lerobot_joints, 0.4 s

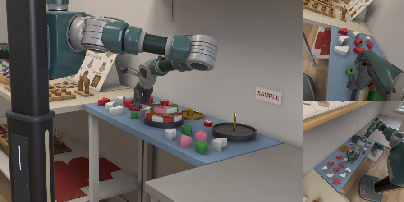R joints 71 73 -101 133 48 -36 45, 380 -119 839, -11 17 -98, 83 55 1, 25, tips 16 19 106, 17 75 108, 6 44 75, -10 40 67, -22 39 60. Torso joints 670. Base. Camera -1097 -1002 1307, 85 46 -24, 48 -87 3
{"j1.pos": 71.4, "j2.pos": 72.9, "j3.pos": -101.4, "j4.pos": 132.7, "j5.pos": 48.4, "j6.pos": -36.3, "j7.pos": 44.8, "grip.pos": 26, "thumb_x.pos": 16.3, "thumb_y.pos": 19.1, "thumb_z.pos": 106.2, "index_x.pos": 16.7, "index_y.pos": 75.4, "index_z.pos": 107.6, "middle_x.pos": 6.1, "middle_y.pos": 43.5, "middle_z.pos": 74.5, "ring_x.pos": -9.9, "ring_y.pos": 40.0, "ring_z.pos": 66.5, "little_x.pos": -21.6, "little_y.pos": 38.9, "little_z.pos": 60.1, "t1.pos": 670.4, "forward.pos": 0.0, "left.pos": 0.0, "turn_left.pos": 0.0}

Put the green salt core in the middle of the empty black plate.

{"j1.pos": 70.6, "j2.pos": 72.5, "j3.pos": -101.6, "j4.pos": 132.0, "j5.pos": 47.1, "j6.pos": -35.8, "j7.pos": 45.4, "grip.pos": 28, "thumb_x.pos": 16.1, "thumb_y.pos": 18.7, "thumb_z.pos": 106.0, "index_x.pos": 16.6, "index_y.pos": 75.8, "index_z.pos": 107.6, "middle_x.pos": 6.1, "middle_y.pos": 44.2, "middle_z.pos": 74.1, "ring_x.pos": -9.9, "ring_y.pos": 40.1, "ring_z.pos": 66.7, "little_x.pos": -21.0, "little_y.pos": 38.7, "little_z.pos": 59.8, "t1.pos": 670.5, "forward.pos": -0.2, "left.pos": 0.1, "turn_left.pos": 0.0}
